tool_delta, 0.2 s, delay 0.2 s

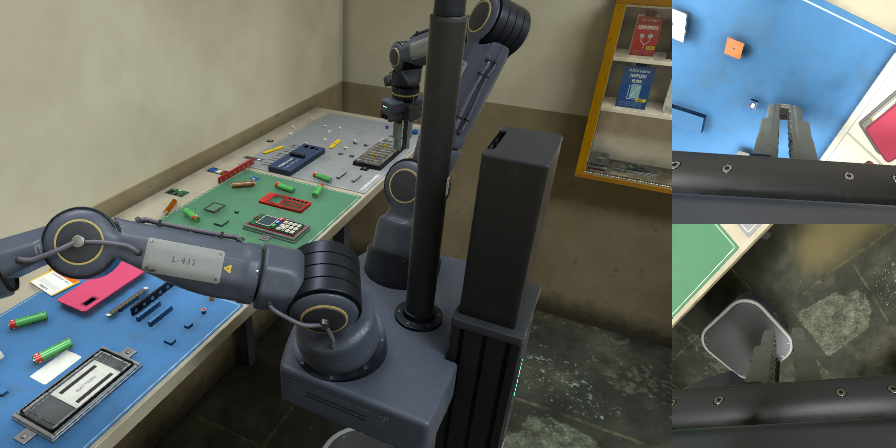R 172 511 1329, 0 100 0, 89 0 46, 15. L -620 656 513, 0 100 0, -98 0 19, 8. Base. Camera 1535, 0 49 87, 100 -1 0

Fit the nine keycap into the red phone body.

R500500500500500500500 L425462456500500537498
